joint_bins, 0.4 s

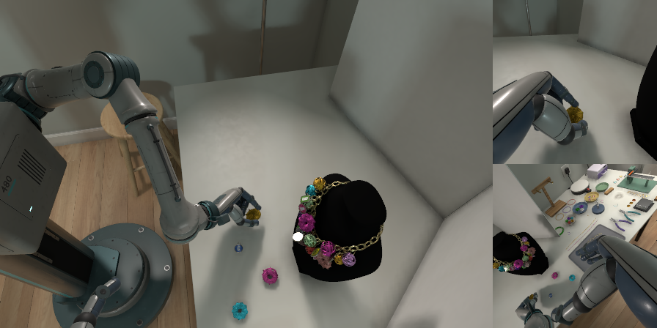R joints 153 84 74 110 -44 -109 137, 470 -312 351, 37 69 -62, 61 -68 -40, 93, tips 15 -10 122, 21 103 119, 4 105 123, -13 105 119, -28 101 98. L joints 116 -6 51 82 43 96 -25, 636 -35 41, 70 -16 -70, -21 -98 2, 10, tips 15 -26 122, 16 -67 123, 6 -34 79, -8 -30 71, -17 -31 63. Torso joints 624. Camera 594 -355 764, 3 55 -84, 100 -4 1

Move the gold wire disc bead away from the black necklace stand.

128 128 128 128 128 128 128 255 128 128 128 128 128 128 128 128 128 128 128 128 128 128 128 150 180 111 196 101 109 157 0 128 128 128 128 128 128 128 128 128 128 128 128 128 128 128 128
